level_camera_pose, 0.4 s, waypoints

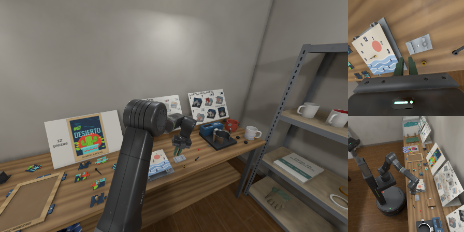R 17 558 594, -31 95 -2, 95 31 10, 12. Base. Camera 633, 0 44 90, 100 0 0
R504639399469595498595531510012 B500500500

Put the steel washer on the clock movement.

R512640410500600500592500540013
